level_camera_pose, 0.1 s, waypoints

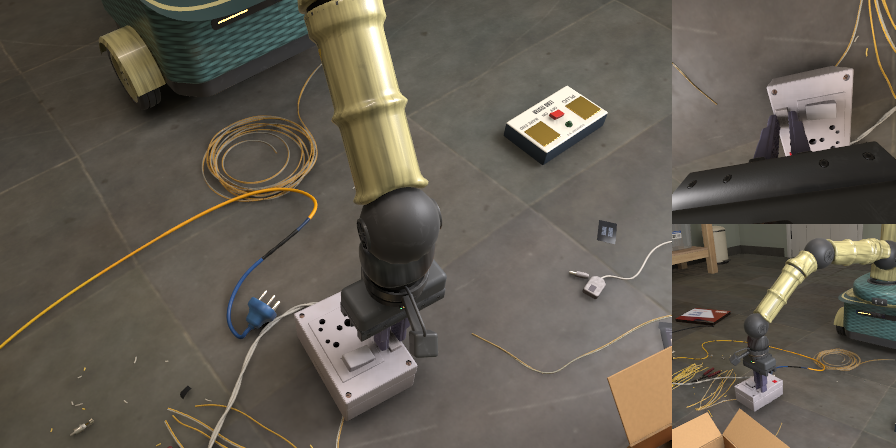R 36 703 365, -2 100 0, -87 -1 -50, 14. Camera 776, -3 79 61, 100 4 0
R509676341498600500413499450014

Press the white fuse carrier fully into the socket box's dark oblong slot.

R509676341499600499413499450000
